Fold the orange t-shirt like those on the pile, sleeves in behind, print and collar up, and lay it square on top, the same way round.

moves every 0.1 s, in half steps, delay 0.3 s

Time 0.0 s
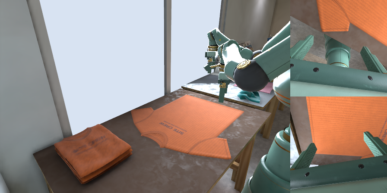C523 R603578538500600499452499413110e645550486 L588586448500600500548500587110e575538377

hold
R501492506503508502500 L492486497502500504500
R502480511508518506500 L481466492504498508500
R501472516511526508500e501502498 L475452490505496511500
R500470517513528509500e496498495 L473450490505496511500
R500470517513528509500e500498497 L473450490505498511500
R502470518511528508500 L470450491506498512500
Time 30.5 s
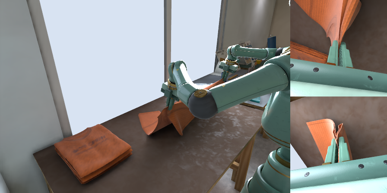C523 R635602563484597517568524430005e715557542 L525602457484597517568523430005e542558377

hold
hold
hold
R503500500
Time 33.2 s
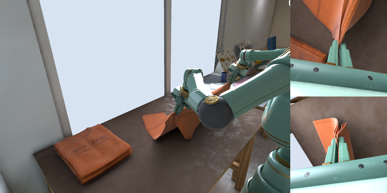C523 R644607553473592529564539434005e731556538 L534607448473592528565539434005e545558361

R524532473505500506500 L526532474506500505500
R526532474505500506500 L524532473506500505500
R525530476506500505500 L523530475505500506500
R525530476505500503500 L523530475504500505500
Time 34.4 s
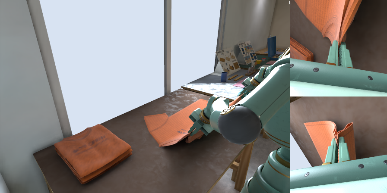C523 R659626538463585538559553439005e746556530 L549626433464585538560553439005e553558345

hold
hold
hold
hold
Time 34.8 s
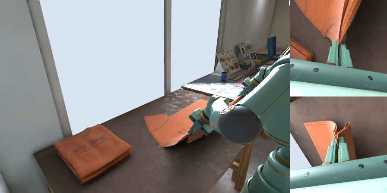C523 R659626538463585538559553439005e746556530 L548626433464585538560552439005e553558345

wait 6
R510514490502500501500 L511514488502500504500
R521528478502500504500 L521528478504500505500
R526530474504500505500 L526532474504500505500
R526530474505500503500 L525530476504500505500
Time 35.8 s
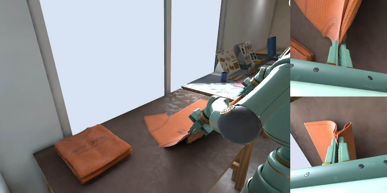C523 R659627538463585539559553439005e746556530 L548626433463585538560553439005e553558345

R523532475505500503500 L525532476505500503500
R522532476505500503500 L523534475505500503500
R525532476505500503500 L523532475504500505500
R526532474504500505500 L526532474504500505500
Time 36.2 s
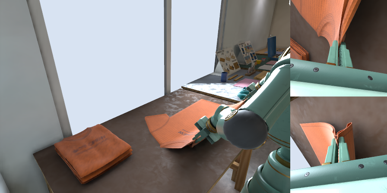C523 R664634533461583541557556441005e749557527 L554634428460582540558557441005e556559342

R525532476504500505500 L526532474505500503500
R525530476505500503500 L523530475503500502500
R521526478 L521526478
R517520480 L518520481
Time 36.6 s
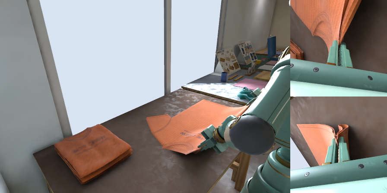C523 R669641527458580543555560442005e751560524 L559641422458580543556560443005e559562340

R517518483 L516518482
R520518482 L517518480
R518516481 L518516481
R517516483 L518516481
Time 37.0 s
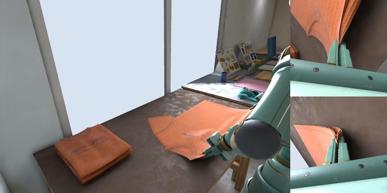C523 R673646523457579545555562443005e752562522 L563646418457579544555561443005e561564338

R517516483 L517516483
R517516483 L516516484
R510510490 L510510490
hold
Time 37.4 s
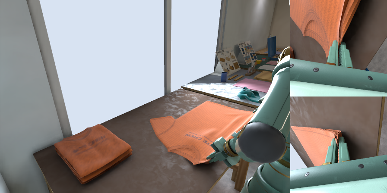C523 R677650519457579545555562443005e753564520 L567650414457579544555561443005e563565337

R500500500
hold
hold
hold
R501498498500500500510 L501498498502500501510
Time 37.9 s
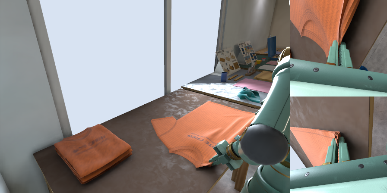C523 R679652517457579545555562443005e754565519 L569652412458579544555561443005e564566336

R502496497500500500520 L501496498500500500519
R504494498 L502494497500500500500
R504492498500500500507 L502492497500500500508
R505488494 L506488495
R508482489500500500507 L510482490500500500507
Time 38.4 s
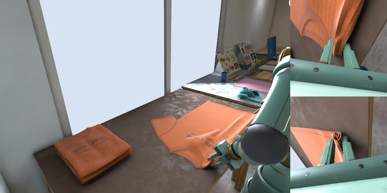C523 R679652517458579545555562443025e754564519 L569652412457579544555561443024e564566336

R511480488 L511480488
R511480488500500500507 L513480489500500500507
R510480490 L513480489
R510478490500500500505 L510480490500500500505
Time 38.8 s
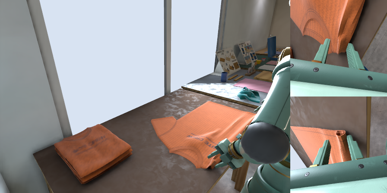C523 R680649515458579545555562443039e755562519 L570649410457579544555561443039e564564335

R506474495494500495500 L505474494494500495500
R500470500490500490504 L498468499490500490504
R497466505487500488500 L497468505488500486500
R497468505487500488500 L497470505488500489500
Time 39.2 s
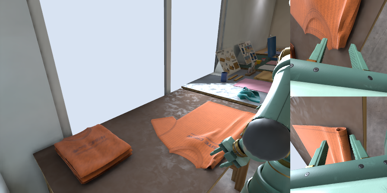C523 R683645513458579545555561443051e756559520 L573644408458579544555561443051e564560333

R499480502493500493500 L499480502493500493500
R500494500 L500492500497500498500
hold
hold
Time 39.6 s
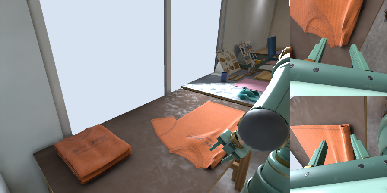C523 R682638514464586537559551438055e756552523 L572638408464586537560551439055e560554334

hold
hold
R479498522493500493504 L478498521495500494504
R456494545487500488509 L456494545488500489508
R444490554485500487500 L448490556486500485500
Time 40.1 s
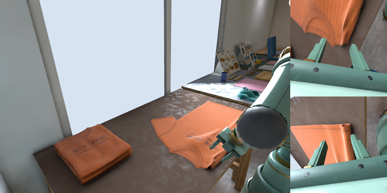C523 R682637514465586536560550438055e756552523 L572637408465587536560550438055e560553334

R446490555486500485504 L449490554484500484512
R448490551486500485500 L451490551486500485500
R449490550483500486504 L453490552486500485505
R450490553483502486500 L453490552486500485500
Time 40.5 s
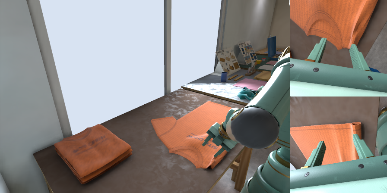C523 R675636521472591530563541434064e752554526 L565636416471591529564541435055e557556338

R448492551485502487500 L453490552486500485500
R449500550488500489500e440526521 L452498549488500489500
R453508548491500491500 L452506549491500491500
R453512548493500493500 L452512549491498491500
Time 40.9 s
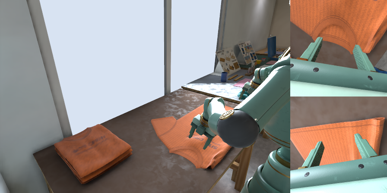C523 R663634533482597519567526430072e743561530 L554634427482597519567526431072e553563348

R453512548493500493500 L452514549493498493500
R452512549493500493500 L452512549492500494500
R453512548493500493500 L453512548492500494500
R455512549493500493500 L453512548493500493500
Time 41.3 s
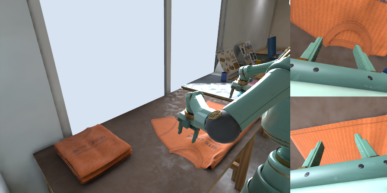C523 R653635544489599511569515429072e730567534 L544635439490599511569515429072e551569361

R455512549495502494500 L452512547493500493500
R452514549495502494500 L451514548494500495500
R457512546495500494500 L455512546494500495500
R475506529498500496500 L473508527
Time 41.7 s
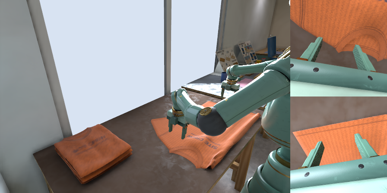C523 R642638555496600504570506428072e715571536 L533638449496600505570506428072e549573377

hold
hold
hold
R500500500500500500500 L500500500
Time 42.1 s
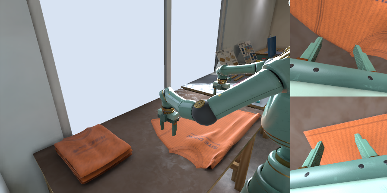C523 R633641564500600500569500428072e700572536 L524641459501600500569499428072e549574392

hold
R500506500e500508500 L500504500e499506502
R501520498e502524501 L501518498e497520500
R501536498e500540503 L501536498498500499500e496536499
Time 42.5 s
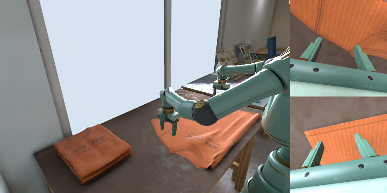C523 R634641564500600500569500428072e700572536 L524641458500600500569500428072e549574391

R502544501e502548504 L500546500e494544501
R502546501e501548506 L499544502e494544498
R500536500500500500500e503542507 L500536500e492540494
R500520500e503530507 L501522498502500501500e490530493
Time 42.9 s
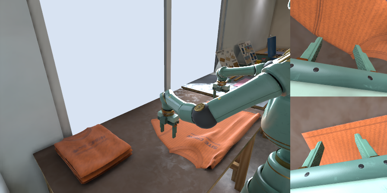C523 R634645563500600500569500428072e700577536 L524645458501600500570499428072e549579392

hold
R500498500 L500498500
hold
hold
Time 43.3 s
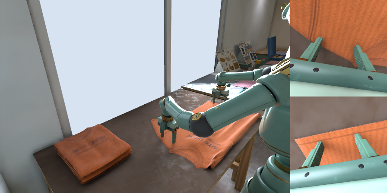C523 R634653564500600500569500428072e700586538 L524653459501600500569499428072e547587391

hold
R500502497 L501502498
hold
R498502496 L501504498
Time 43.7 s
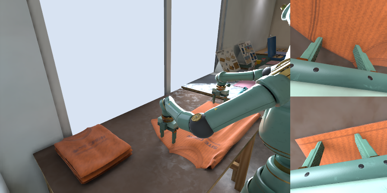C523 R633653564500600500569500428072e700586538 L524653459500600500570500428072e547587391

R498502496 L501504498
hold
hold
hold
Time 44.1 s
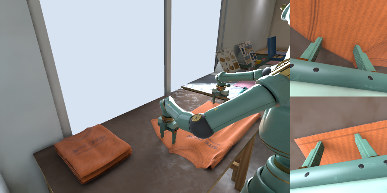C523 R633654563500600500569500428072e700587538 L524654458500600500570500428072e547587391

hold
R501502498 L500502500
R501504498 L501504498
R500504500 L501504498
R500504500 L500504500
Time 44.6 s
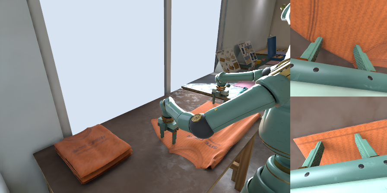C523 R633654563500600500569500428072e700587538 L524654458500600500570500428072e547588391

R500504500 L500506500
R501506498
L500504500499500502497
L500504500499500502490
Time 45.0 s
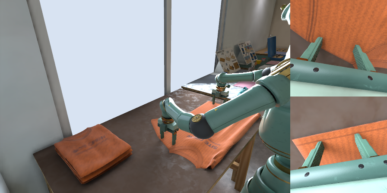C523 R633655563500600500569500428072e700587537 L524655458500600500570500428072e548588391

L500504500500500500505
L500504500500500500509
hold
hold
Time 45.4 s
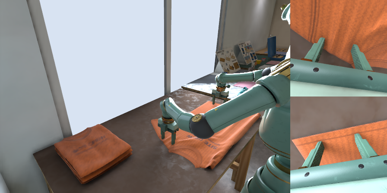C523 R633655563500600500569500428072e700587537 L524655458500600500569500428062e548588391

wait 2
R502506497500498500493 L502504497500500500494
R505506496500498500490 L503504495500500500490
R506506495500500500500 L505504494
R506506495500500500492 L505504494500500500493
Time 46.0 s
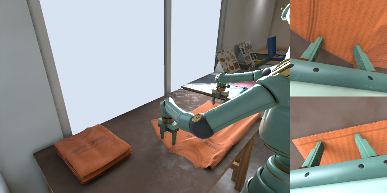C523 R633655563500600500569500428072e700587537 L524655458500600499569500428072e548588391

R507506493 L506504495
R506506495500500500495 L506504495500500500495
R506506495 L505504494
R506506495500500500495 L505504494500500500494
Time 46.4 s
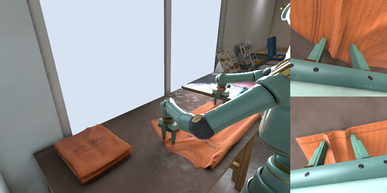C523 R634655562500600500570500428054e701587537 L525655457500600500569500428054e548588390

R507506493 L506504492
R507506493500500500494 L505506494500500500495
R507506493 L505504494
R506506495500500500495 L505504494500500500494
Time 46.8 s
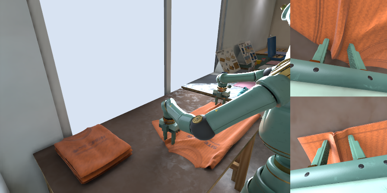C523 R635655561500600500570501428044e702587537 L526655457500600500569500428043e548588389

R506506495 L506506492
R506506495498500499495 L505504494500500500495
R507506493 L506504492
R507506493500500500494 L505506494500500500495
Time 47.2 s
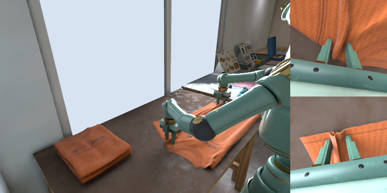C523 R636655560499600500570501428032e704587537 L527655456500600500569500428032e548588387

R507506493 L505504494
R506506495500500500495 L505504494497500500494
R507506493 L506506492
R507506493498500499494 L505504494500500500494
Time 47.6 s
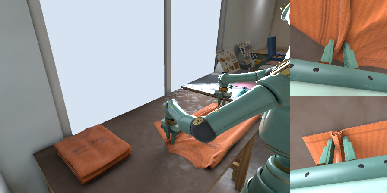C523 R637655559499600500570501429021e705587537 L528655455500600501569500428022e548588386

R507506493 L506504492
R506506495501500498494 L505506494500500500495
R507506493501500498494 L505504494498500499495
R506506495 L505504494
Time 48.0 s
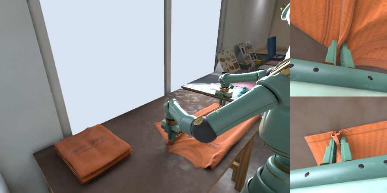C523 R638655558499600500570501428011e706587537 L529655454500600500569500428010e548588385

R505506496
L503504495
L502504497500500500490
hold
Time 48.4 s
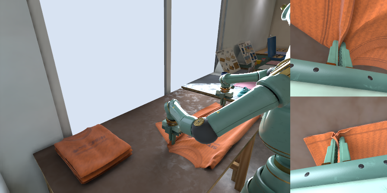C523 R638655557500600501570501429007e707587537 L530655453500600500569500428005e548588384

hold
hold
R507494493497500498500 L505492494497500498500
R513482489 L508480489
R511472491497500498500 L509470487497500498500
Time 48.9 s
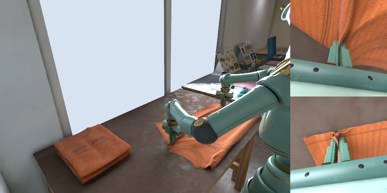C523 R639655557500600501570501428007e708587537 L530655453500600500569500428005e548588383

R513468489495502497500 L510468485495500497500
R517466483495500494500 L516466482494500495500
R524464478495500494500 L522462476493500493500
R527460475493500493500 L524460473493500493500
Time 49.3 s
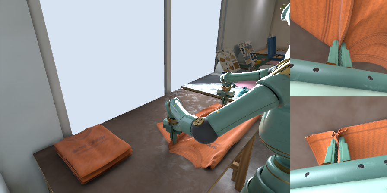C523 R640652556501600499570498428007e709585538 L531652451501600499569498428005e547586382

R529460474493500493500 L527460473493500493500
R527462473493500493500 L527460473493500493500
R526460474493500493500 L527462473491500491500
R527460473492500494500 L527462473491500491500
